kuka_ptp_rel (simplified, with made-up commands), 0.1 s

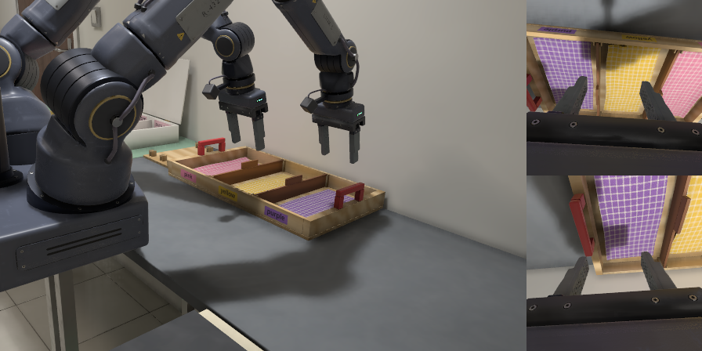R joints -2 43 -9 79 -19 43 6, 611 -257 932, 25 0 -97, 0 100 0, 69. L joints -33 53 13 88 -45 53 71, 466 -103 946, 24 0 -97, 0 100 0, 70. Torso joints 533. Base. Camera -217 -819 1192, 68 66 -31, 71 -70 6

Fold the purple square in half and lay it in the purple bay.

R: PTP_REL {A1 -1.37, A2 -3.51, A3 -0.60, A4 4.67, A5 -0.63, A6 -0.42, A7 1.16}
L: PTP_REL {A1 1.77, A2 -2.64, A3 0.36, A4 2.62, A5 0.30, A6 -0.28, A7 -1.19}
